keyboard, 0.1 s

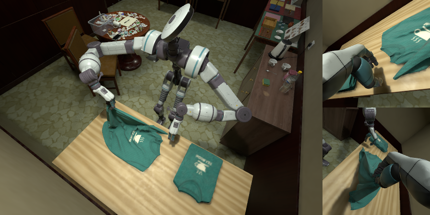R -338 921 637, -7 99 -9, 86 1 -51, 0, tips 15 58 150, 30 71 156, 5 76 157. L 141 1129 505, 1 100 0, 28 0 96, 50, tips 21 -23 153, 30 -93 154, 6 -93 154. Base. Camera 2012, 4 83 56, 100 -5 0

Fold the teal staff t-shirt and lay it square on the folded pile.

L> a7 f2 w4 q2 x1 thumb 0 -3 -1 index 0 2 0
